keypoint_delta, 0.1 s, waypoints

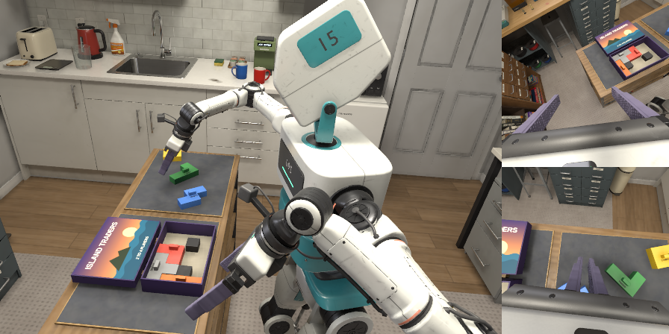R -283 727 1168, -43 90 6, 15 0 99, 14. L -44 553 484, -58 81 12, 37 13 92, 128. Base. Camera 854, 3 51 86, 100 -5 0

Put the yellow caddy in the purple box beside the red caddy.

R487500558500500534520500528 L501500500499500500497500501 B500500500
